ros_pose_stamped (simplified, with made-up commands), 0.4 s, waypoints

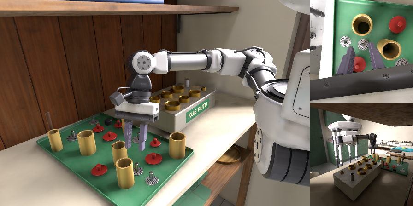R 560 128 99, -18 26 -95, 82 57 0, 30. Base. Camera 154 345 420, 75 -53 -40, -59 -81 -3
pose: {position: {x: 0.5603, y: 0.1284, z: 0.0990}, orientation: {x: -0.456, y: -0.875, z: -0.074, w: 0.142}}
gripper: {position: 0.0302}
base: {forward: 0.0000, left: 0.0000, turn_left: 0.000}

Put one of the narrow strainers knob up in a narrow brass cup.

pose: {position: {x: 0.5604, y: 0.1283, z: 0.0357}, orientation: {x: -0.456, y: -0.876, z: -0.074, w: 0.143}}
